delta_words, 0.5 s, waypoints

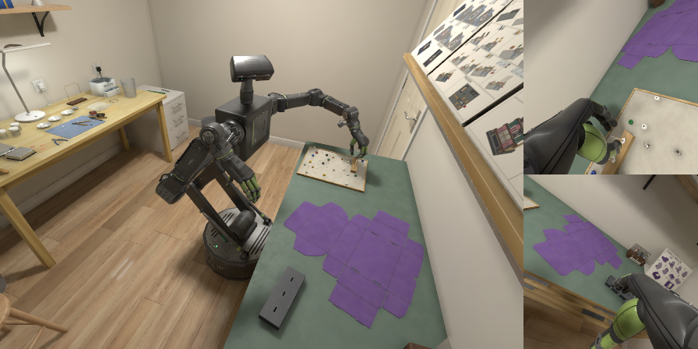R -31 585 681, 0 100 0, 89 0 -45, 96, tips 15 -12 123, 21 106 124, 4 106 125, -13 107 122, -28 104 102. L 555 716 1172, 0 100 0, -64 0 77, 23, tips 15 -28 124, 24 -66 125, 7 -66 125, -10 -40 66, -21 -39 59. Base. Camera 835, 4 60 80, 100 -6 0

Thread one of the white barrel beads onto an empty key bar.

R right 0 L left 27 down 42 near 44 cw 12 open 1t500500500i500500500m500499500r500500500l500500500 B500500500
